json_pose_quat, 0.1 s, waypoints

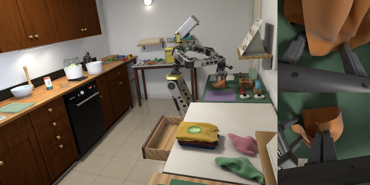R 467 -238 904, 2 37 -93, -7 -93 -37, 2. L 448 -98 814, -3 1 -100, -97 22 3, 62. Base. Camera 567 -2294 1501, -41 86 -31, 91 39 -14
{"right": {"position": [0.467, -0.238, 0.904], "rotation": [0.188, -0.981, 0.037, -0.003], "gripper": 0.002}, "left": {"position": [0.448, -0.098, 0.814], "rotation": [0.008, 0.623, -0.782, -0.011], "gripper": 0.062}, "base": [0.000, 0.000, 0.000]}

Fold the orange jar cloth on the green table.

{"right": {"position": [0.468, -0.237, 0.904], "rotation": [0.185, -0.982, 0.038, -0.003], "gripper": 0.000}, "left": {"position": [0.448, -0.098, 0.810], "rotation": [0.004, 0.624, -0.781, -0.008], "gripper": 0.057}}
